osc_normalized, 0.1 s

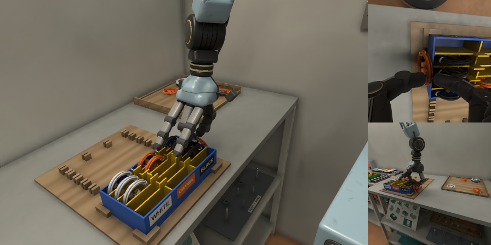R 553 12 941, -1 17 -99, -12 98 17, 13, tips 0 -19 158, 30 125 157, 0 17 160, -30 125 157. Base. Camera 136 476 1339, 62 -62 -49, -73 -68 -5

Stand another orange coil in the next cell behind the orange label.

[0.000, 0.000, 0.000, 0.000, 0.000, 0.000, 0.89, 0.000, 0.016, 0.000, 0.000, 0.000, 0.000, 0.000, -0.016, 0.001, 0.000, 0.000, 0.000, 0.000, 0.000, 0.000]
